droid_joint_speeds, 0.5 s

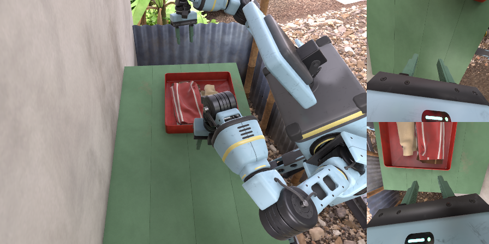R joints 162 65 -109 74 -63 108 -91, 504 -472 219, -5 26 -96, 97 26 2, 50. L joints 149 40 -86 108 113 -93 -20, 470 138 212, 8 -14 -99, -100 1 -9, 49. Torso joints 289. Base. Camera 583 736 974, -4 -68 -73, -100 6 0

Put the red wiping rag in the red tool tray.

done
